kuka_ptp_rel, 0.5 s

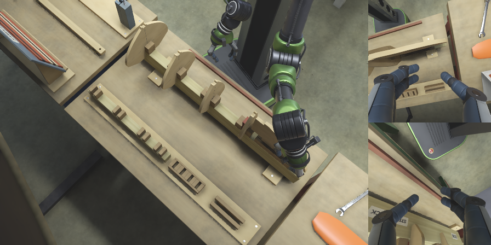R joints -73 -13 107 -36 -83 -77, 237 103 100, 3 31 -95, -92 37 10, 43, tips 0 -30 145, 12 29 147, -12 29 146. L joints 47 18 109 -27 -98 -155, 364 608 309, -13 -5 -99, 8 100 -6, 42, tips 0 31 145, 12 -29 146, -12 -29 146. Torso joints 725. Base. Camera 783 665 1424, -18 -29 -94, -84 54 -1

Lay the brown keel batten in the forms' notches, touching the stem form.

R: PTP_REL {A1 -2.59, A2 19.71, A3 -23.34, A4 4.59, A5 6.70, A6 -26.05}
R: GRIP(42.8)
L: PTP_REL {A1 14.66, A2 20.06, A3 -32.09, A4 9.04, A5 0.09, A6 8.52}
